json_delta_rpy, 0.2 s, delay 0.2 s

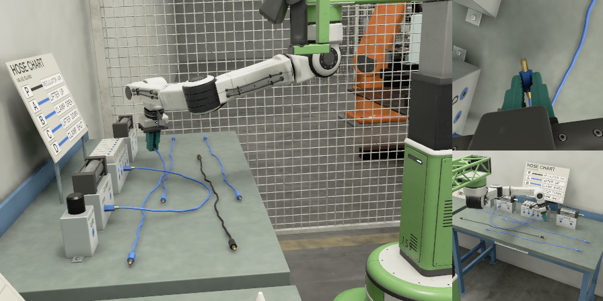R 854 -281 77, 13 -24 -96, -88 -47 0, 14. Base. Camera 778 1366 503, -11 -96 -27, -99 13 -4

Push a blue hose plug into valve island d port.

{"arm": {"position": {"x": 0.4, "y": 9.3, "z": 4.4}, "rotation": {"roll": 0.0, "pitch": 0.0, "yaw": 8.0}, "grip": 0.00}}
